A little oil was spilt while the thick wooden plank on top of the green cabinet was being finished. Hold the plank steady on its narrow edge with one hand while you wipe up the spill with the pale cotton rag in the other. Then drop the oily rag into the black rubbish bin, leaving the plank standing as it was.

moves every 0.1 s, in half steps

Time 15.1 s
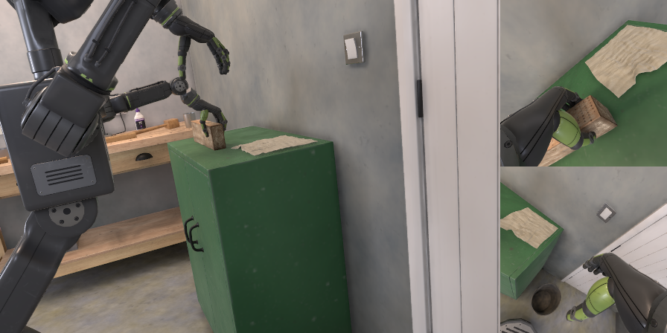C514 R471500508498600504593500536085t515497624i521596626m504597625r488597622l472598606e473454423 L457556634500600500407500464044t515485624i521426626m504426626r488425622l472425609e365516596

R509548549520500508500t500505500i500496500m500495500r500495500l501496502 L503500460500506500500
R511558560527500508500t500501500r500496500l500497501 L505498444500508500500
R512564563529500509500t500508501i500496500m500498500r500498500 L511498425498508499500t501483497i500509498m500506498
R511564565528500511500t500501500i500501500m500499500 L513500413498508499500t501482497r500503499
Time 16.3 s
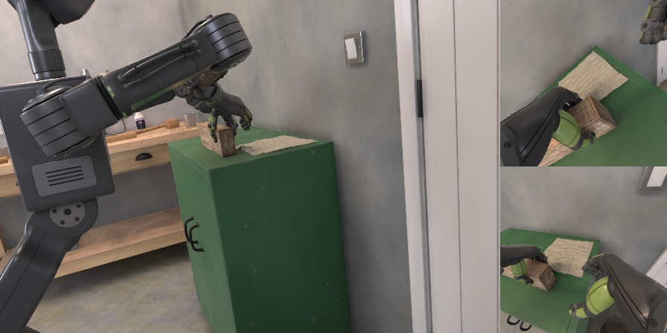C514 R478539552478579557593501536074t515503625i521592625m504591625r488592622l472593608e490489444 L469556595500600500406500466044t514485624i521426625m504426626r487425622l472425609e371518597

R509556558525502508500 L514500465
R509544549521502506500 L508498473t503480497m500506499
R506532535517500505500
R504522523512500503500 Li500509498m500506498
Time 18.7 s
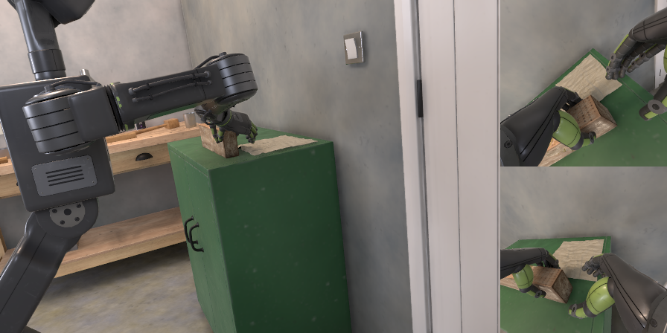C514 R480551565473566570594500535074t515503625i521591625m504591625r488592622l472593608e490506450 L472556590500600500406500465044t515485624i521426625m504426625r488426622l473425609e374519597

hold
hold
hold
hold
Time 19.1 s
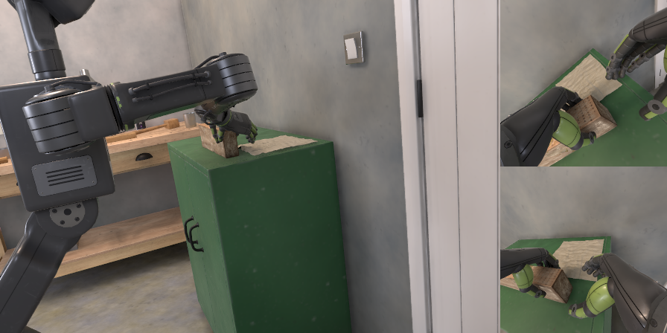C514 R480551565473566570594500535074t515503625i521591625m504591625r488592622l472593608e490506450 L472556590500600500406500465044t515485624i521426625m504426625r488426622l473425609e374519597

hold
hold
hold
hold
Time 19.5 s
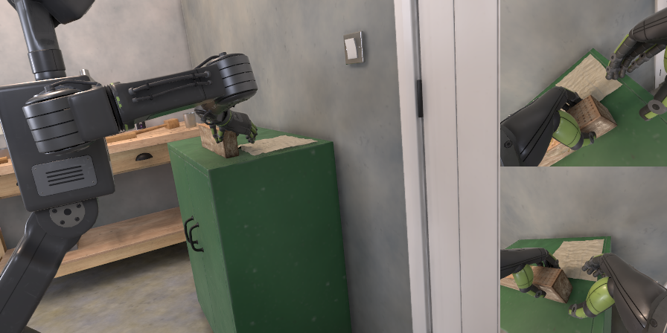C514 R480551565473566570594500535074t515503625i521591625m504591625r488592622l472593608e490506450 L472556590500600500406500465044t515485624i521426625m504426625r488426622l473426609e374519597

Lt500478496
hold
hold
hold
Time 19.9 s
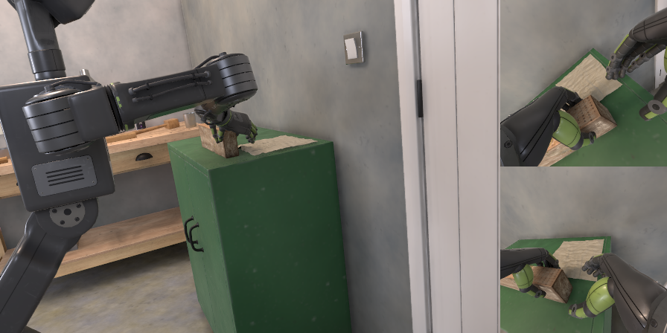C514 R480551565473566570594500535074t515503625i521591625m504591625r488592622l472593608e490506450 L472556590500600500406500465044t515485624i521426625m504426625r488426622l473426609e374519597

hold
hold
hold
hold
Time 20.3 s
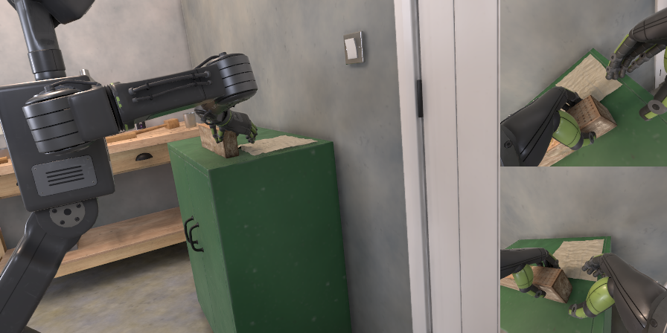C514 R480551565473566570594500535074t515503625i521591625m504591625r488592622l472593608e490506450 L472556590500600500406500465044t515485624i521426625m504426625r488426622l473426609e374519597

Lt500483497i500508499m500505499
Lt500493500i500503500m500502500r500501500
Lt500501500i500499500m500499500r500499500l500499500
Lt500503500i500497500m500497500r500497500l500497500
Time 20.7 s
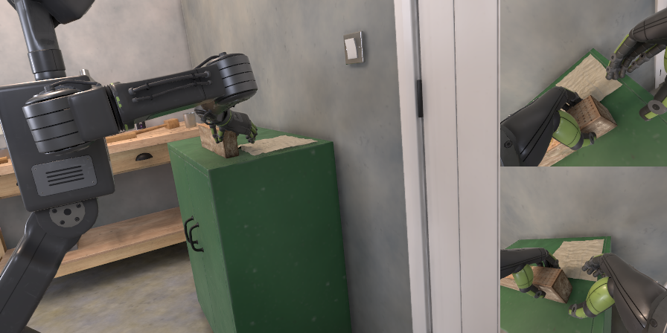C514 R480551565473566570594500535074t515503625i521591625m504591625r488592622l472593608e490506450 L472556590500600500406500465047t515487625i521425625m504425626r488425622l473425609e374519597

Lt500504500i500495500m500495500r500495500l500494500
Lt500512500i500486500m500485500r500486500l500486500
Lt500509500m500488500r500487500
Lt500505500
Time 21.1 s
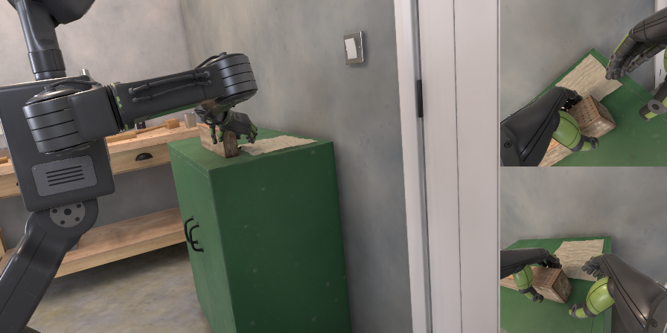C514 R480551565473566570594500535074t515503625i521591625m504591625r488592622l472593608e490506450 L472556590500600500406500465070t515497625i521412626m504412626r488411622l472411609e374519597

L499496497l500497499
L499482497t500499500
L499464497
L501442498
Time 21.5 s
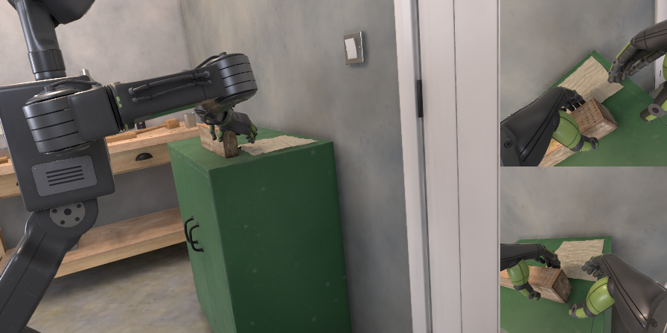C514 R480551565473566570594500535074t515503625i521591625m504591625r488592622l472593608e490506450 L472551590500600500406500465070t515496625i521411625m504411626r488410622l472409609e375519597

L503426499500498500500
L522426509500496500500
L548434519502496501500
L572460531502494501500
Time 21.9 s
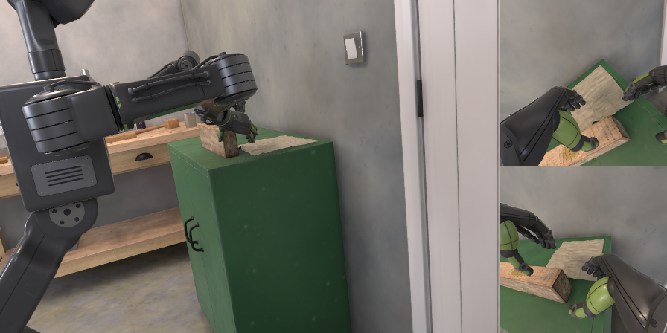C514 R480551565473566570594500535074t515503625i521591625m504591625r488592622l472593608e490506450 L479537593500600500407500462070t515496625i521411625m504411626r488410622l472409609e385517597

R500498500e500510500 L585484536501492498500
R494500510504498501500e499528508 L590498538501492498500e581500485
R489502522506498500500e495542517 L590500538503492499500e584492479
R486504535506498500500e485558526 L588504539503492497500
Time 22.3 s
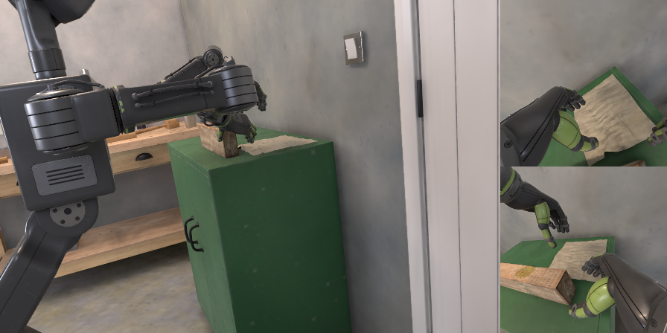C514 R479551569472564572593500536074t515503625i521591625m504592625r488592622l472593608e490511452 L499537602500600500410500457070t515496625i521411625m504411626r488410622l472409609e403517594

R482510546507498503500e476558538 L582520537501492498500e576502472
R479510552 L559548525e547520478
R478512549504500501500 L528580511503498499500
R478502545504500500500 L509580506
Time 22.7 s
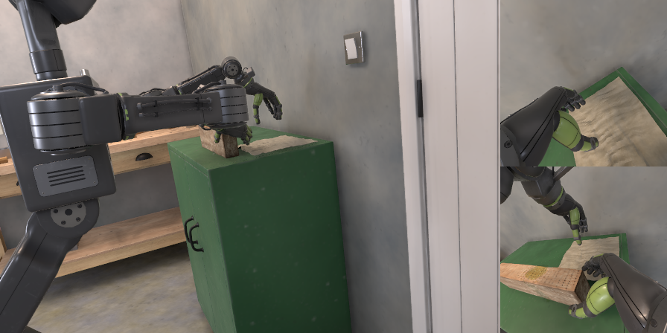C514 R475554581471561574593500537074t515503625i521591625m504592625r488592622l472593608e484519461 L510549607500600500411500454070t515496625i521411625m504411626r488410622l472409609e414519590

R482504536 L500572500
R488504525 L500554496
R491502518502500501500 L500538496
R495500507 L500520496
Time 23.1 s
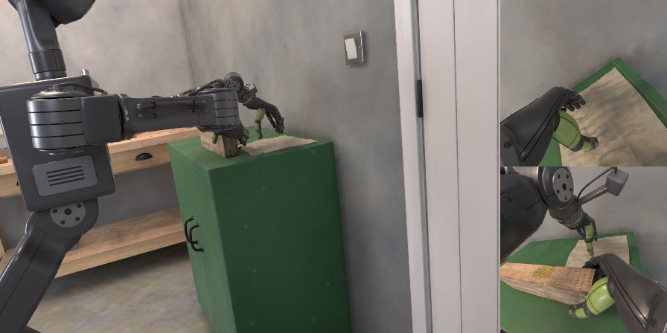C514 R473555587470560574593500537074t515503625i521591625m504592625r488592622l472593608e480521467 L510560607501600500411501454070t515496625i521411625m504411626r488410622l472409609e412525590

hold
hold
R499498497
hold
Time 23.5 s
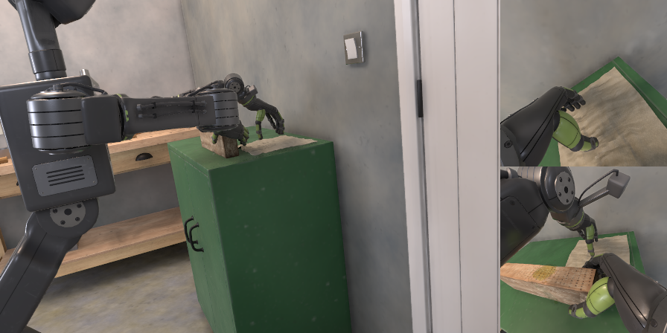C514 R473555587471560574593500537074t515503625i521591625m504592625r488592622l472593608e479521467 L510561607501600500411501454070t515496625i521411625m504411626r488410622l472409609e412526590

hold
L499502497
L499506497
L499508497
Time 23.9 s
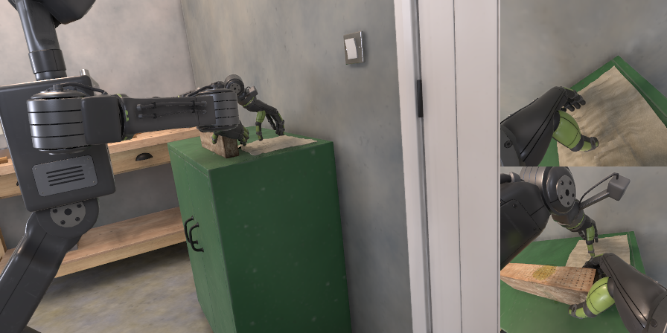C514 R473555587470560574593500537074t515503625i521591625m504592625r488592622l472593608e479521467 L510562607501600500411501454070t515496625i521411625m504411626r488410622l472409609e412526590

L499508497
L499508497
L499508497
L497508497
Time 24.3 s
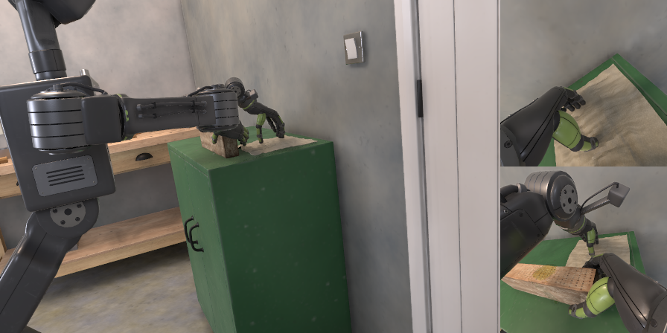C514 R473555587471560574593500537074t515503625i521591625m504592625r488592622l472593608e479521467 L510565607501600500411501454070t515496625i521411625m504411626r488410622l472409609e412527589

L497508497
L499508497
L499508497
L499508497
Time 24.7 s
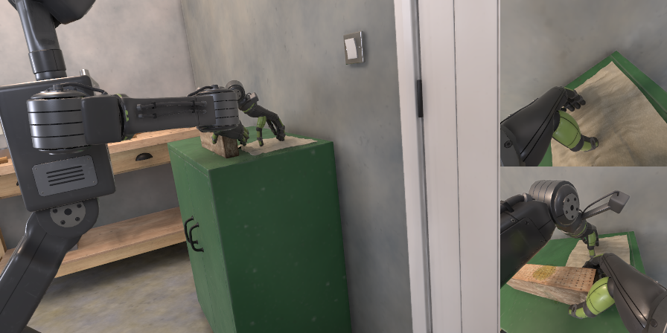C514 R473555587471560574593500537074t515503625i521591625m504592625r488592622l472593608e479521467 L510567607501600500411501454070t515496625i521411625m504411626r488410622l472409609e412528589

L499508497
L499508497
L499508497
L499496497
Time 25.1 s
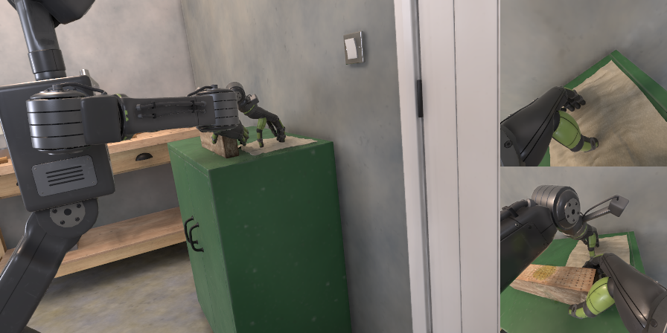C514 R473555587471560574593500537074t515503625i521591625m504592625r488592622l472593608e479521467 L510568607501600500411501454070t515496625i521411625m504411626r488410622l472409609e412529589

hold
L499498497
hold
hold
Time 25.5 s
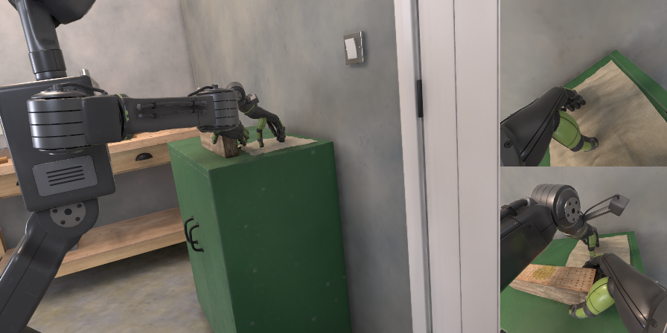C514 R473555587470560574593500537074t515503625i521591625m504592625r488592622l472593608e479521467 L510568607501600500411501454070t515496625i521411625m504411626r488410622l472409609e412529589

hold
L499500497
L499502497
hold
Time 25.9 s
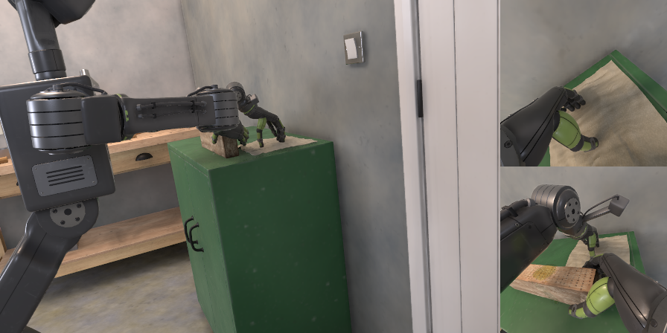C514 R473555587471560574593500537074t515503625i521591625m504592625r488592622l472593608e479521467 L510568607501600500411501454070t515496625i521411625m504411626r488410622l472409609e412529589

hold
L499502497499500502500
L499504497499500504500
Lt500500499
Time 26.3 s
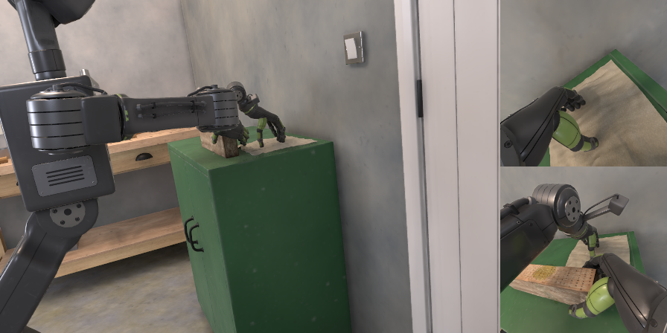C514 R473555587471560574593500537074t515503625i521591625m504592625r488592622l472593608e479521467 L510568607499600500411499454070t515496625i521411625m504411625r488410622l472409609e413529589

L499504497499500502500
hold
hold
L497504497500500500500t500500501
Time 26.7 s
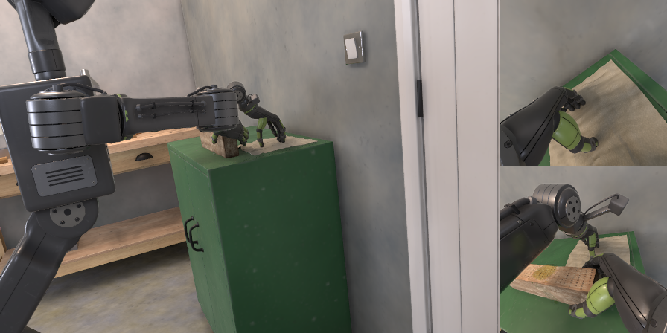C514 R473555587471560574593500537074t515503625i521591625m504592625r488592622l472593608e479521467 L510568607499600500411499454070t515496624i521411625m504411625r488410622l472409609e413529589

L497504497501500498500m501499501
L497504497501500498500
L497504497
hold
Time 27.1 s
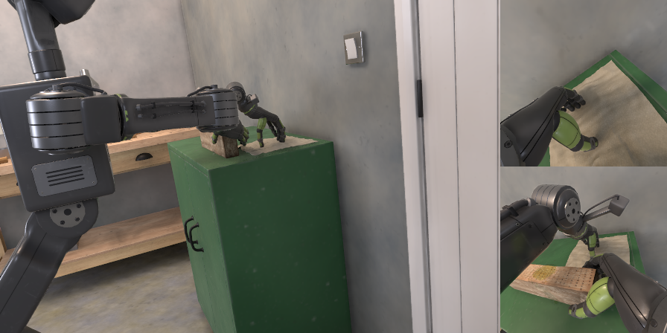C514 R473555587471560574593500537074t515503625i521591625m504592625r488592622l472593608e479521467 L510568607501600500411501454070t514495625i521411625m505410626r488410622l472409609e412529589

Lm500500499
Lt501496500i500505500m499505499r500505500l500505501
L499504497499500502500l500505501
L498504499499500504500i500505500m500505500r500505500l500504500
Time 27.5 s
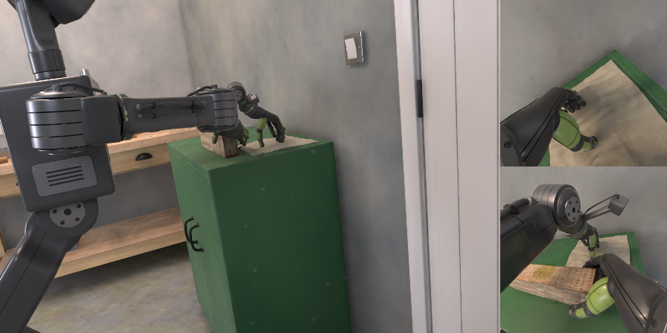C514 R473555587471560574593500537074t515503625i521591625m504592625r488592622l472593608e479521467 L510568607499600499411499454064t515494624i521415625m504414625r488414622l473416611e413529589

Lt500496500i500505500m500505500r500505500l499499499
Lt500496500i500505500r500505500l499497498
Lt500496500i500505500m500505501r500505500l499497498
Lt500495500i500505500m500505500r500505500l499497498
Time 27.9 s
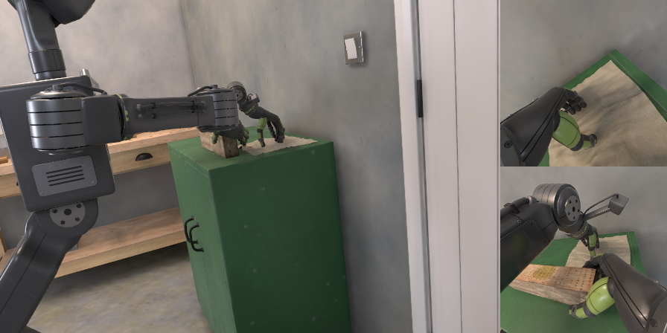C514 R473555587471560574593500537074t515503625i521591625m504592625r488592622l472593608e479521467 L510568607499600499411499454057t515490624i521419625m504419625r488420622l473417611e413529589

Lt500495500i500505500m500505500r500505500l499497498
Lt500495500i500505500m500505500r500505500l499492498
Lt500495500i500505500m500505500r500505500
Lt500495500i500505500m500504500r500505500
